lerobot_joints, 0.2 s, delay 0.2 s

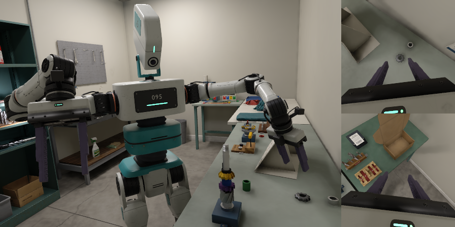R joints 104 62 -81 94 -100 89 39, 570 -382 1122, 46 -7 -88, -14 -99 0, 72. L joints 101 46 -112 84 -101 91 125, 529 410 938, 1 41 -91, 100 -2 0, 72. Torso joints 375. Base. Camera 1089 -342 1325, -90 39 -19, 41 91 -7
{"right_j1.pos": 103.7, "right_j2.pos": 61.8, "right_j3.pos": -80.8, "right_j4.pos": 93.9, "right_j5.pos": -100.0, "right_j6.pos": 89.4, "right_j7.pos": 38.9, "right_grip.pos": 56, "left_j1.pos": 101.3, "left_j2.pos": 46.4, "left_j3.pos": -112.3, "left_j4.pos": 83.5, "left_j5.pos": -100.7, "left_j6.pos": 91.1, "left_j7.pos": 125.2, "left_grip.pos": 56, "t1.pos": 375.2, "forward.pos": 0.0, "left.pos": 0.0, "turn_left.pos": 0.0}

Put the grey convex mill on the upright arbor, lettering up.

{"right_j1.pos": 103.7, "right_j2.pos": 61.9, "right_j3.pos": -80.8, "right_j4.pos": 94.0, "right_j5.pos": -100.0, "right_j6.pos": 89.4, "right_j7.pos": 38.9, "right_grip.pos": 56, "left_j1.pos": 91.8, "left_j2.pos": 43.8, "left_j3.pos": -112.7, "left_j4.pos": 69.9, "left_j5.pos": -100.8, "left_j6.pos": 84.8, "left_j7.pos": 129.0, "left_grip.pos": 56, "t1.pos": 375.2, "forward.pos": -0.1, "left.pos": -0.1, "turn_left.pos": 0.0}
